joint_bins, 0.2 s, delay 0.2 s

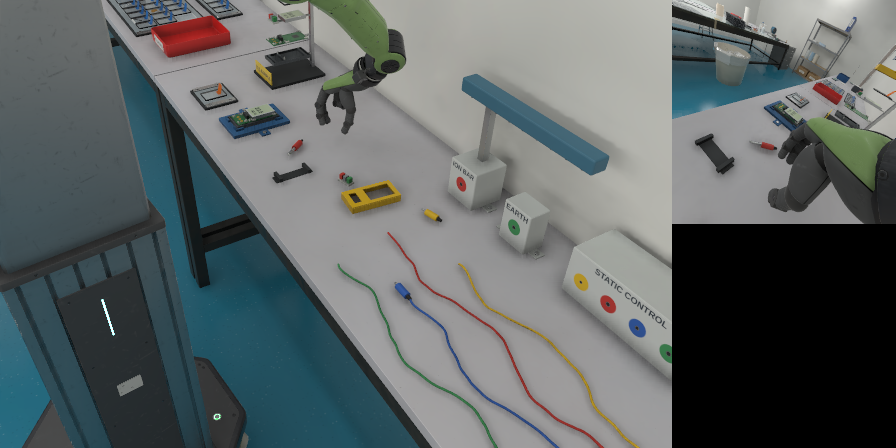R joints -61 62 41 64 56, 24 -612 884, -2 14 -99, 98 21 1, 44, tips 15 17 124, 24 76 125, 6 76 125, -10 40 66. Torso joints 831. Base. Camera -1006 122 1635, 63 -45 -64, -58 -81 0

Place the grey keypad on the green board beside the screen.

126 114 116 145 112 117 128 128 128 128 128 128 128 128 128 128 128 128 128 128 128 128
